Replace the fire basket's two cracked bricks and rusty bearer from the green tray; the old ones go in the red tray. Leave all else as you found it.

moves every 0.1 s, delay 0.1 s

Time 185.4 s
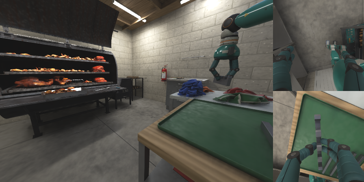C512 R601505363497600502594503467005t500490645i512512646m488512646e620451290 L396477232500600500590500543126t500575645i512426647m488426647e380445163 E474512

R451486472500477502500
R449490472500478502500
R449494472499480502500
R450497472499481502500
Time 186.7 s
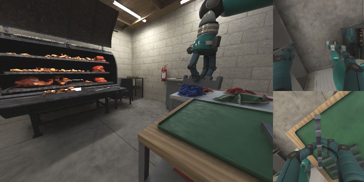C512 R559505339493600498596508526005t500490645i512512646m488512646e619450291 L396477232500600500590500543126t500575645i512426647m488426647e381445163 E474512

B499499491
B499499482
B498498473
B498497464
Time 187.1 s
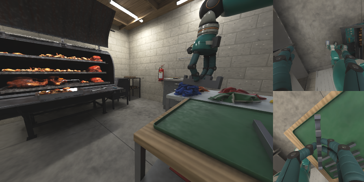C512 R559505339493600498596508526005t500490645i512512646m488512646e618450292 L396477232500600500590500543126t500575645i512426647m488426647e381445162 E474512

B497497456
B496496449
B496496442
B496495435
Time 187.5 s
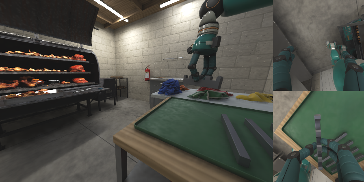C512 R559505339493600498596508526005t500490645i512512646m488512646e617450293 L396477232500600500590500543126t500575645i512426647m488426647e381445160 E474512

B495495430
B495495427
B495495424
B495494421
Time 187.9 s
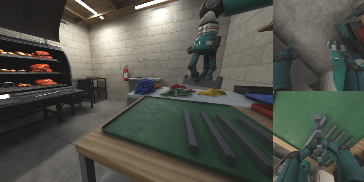C512 R559505339493600498596508526005t500490645i512512646m488512646e616450294 L396477232500600500590500543126t500575645i512426647m488426647e381445159 E474512

B494494422
B494494421
B495495423
B495495425
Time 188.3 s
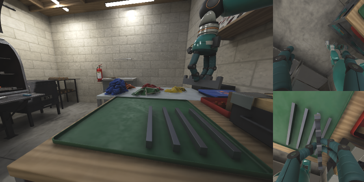C512 R559505339492600498596508526005t500490645i512512646m488512646e616450294 L396477232500600500590500543126t500575645i512426647m488426647e381445159 E474512

B495495428
B495495433
B496496439
B496496445
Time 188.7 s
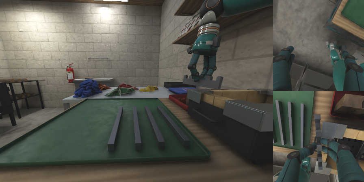C512 R559505339492600498596508526005t500490645i512512646m488512646e617450293 L396477232500600500590500543126t500575645i512426647m488426647e381445160 E474512

B497496452
B498497460
B498498468
B498498478
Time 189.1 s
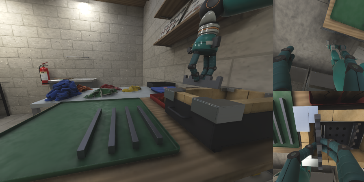C512 R559505339492600498596508526005t500490645i512512646m488512646e618450292 L396477232500600500590500543126t500575645i512426647m488426647e381445162 E474512

Rt500531481i500473485m500473486 B499499487
hold
hold
hold
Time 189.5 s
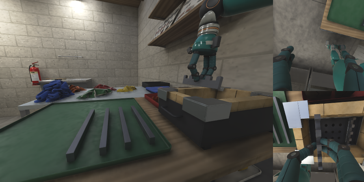C512 R559505339492600498596508526005t500490645i512512646m488512646e619450291 L396477232500600500590500543126t500575645i512426647m488426647e380445163 E474512

hold
hold
R505511498500501500500
R508525496
R504536496
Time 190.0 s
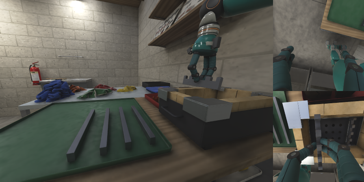C512 R560508339493600498596508525005t500490645i512512646m488512646e620450290 L396477232500600500590500543126t500575645i512426647m488426647e381445163 E474512

R496541497
R492540498
R493534499
R495525499
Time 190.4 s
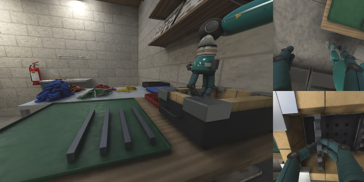C512 R559525337493600497596508525005t500490645i512512646m488512646e620453292 L396477232500600500590500543126t500575645i512426647m488426647e381445163 E474512

R496518498
R497508498
R499501499
hold
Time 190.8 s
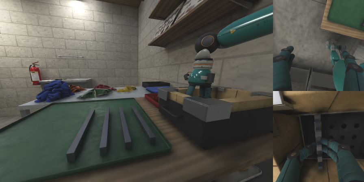C512 R557534337493600497596508525005t500490645i512512646m488512646e619456294 L396477232500600500590500543126t500575645i512426647m488426647e381445163 E474512

hold
R500500501
R499502501
R498503501500500499500
R498503500
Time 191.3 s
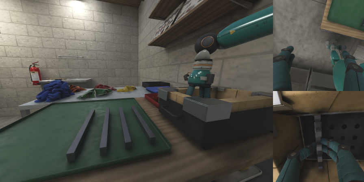C512 R557535337493600498596508525005t500490645i512512646m488512646e618456294 L396477232500600500590500543126t500575645i512426647m488426647e381445163 E474512

R499504500
R500504500
R500504500
R500504500
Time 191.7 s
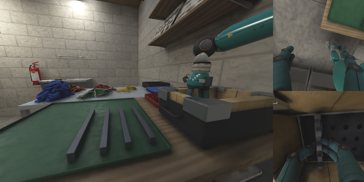C512 R557537337493600498597507525005t500490645i512512646m488512646e618457296 L396477232500600500590500543126t500575645i512426647m488426647e381445163 E474512

R500504499
R500504499
R500503500
R499502500
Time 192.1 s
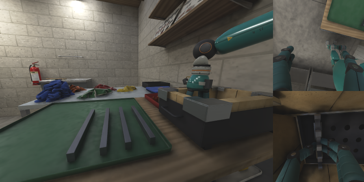C512 R557539337494600498597507525005t500490645i512512646m488512646e618458296 L396477232500600500590500543126t500575645i512426647m488426647e381445163 E474512

hold
hold
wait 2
Rt500530482i500473484
hold
